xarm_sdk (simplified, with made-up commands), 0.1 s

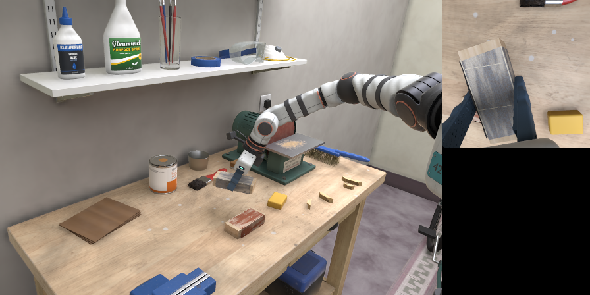R 371 -530 109, 33 -16 -93, -44 -90 0, 59. Camera 600 435 620, -16 -91 -38, -99 15 6
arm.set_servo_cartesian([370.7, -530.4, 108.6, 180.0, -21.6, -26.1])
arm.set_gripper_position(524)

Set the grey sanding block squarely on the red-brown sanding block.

arm.set_servo_cartesian([376.5, -517.5, 109.5, 180.0, -21.5, -17.1])
arm.set_gripper_position(472)
